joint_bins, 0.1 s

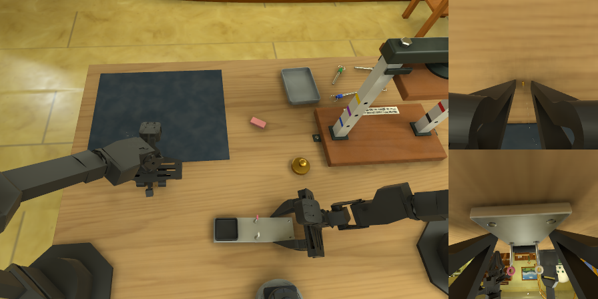R joints 72 17 130 144 21 -156, 163 -21 775, 3 77 -63, -100 4 0, 60. L joints 41 5 128 -6 45 43, 303 278 773, 7 4 -100, 4 100 4, 17. Camera 19 139 1472, 47 -6 -88, -7 -100 3

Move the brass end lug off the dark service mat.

128 128 128 128 128 128 211 128 128 128 128 128 128 64
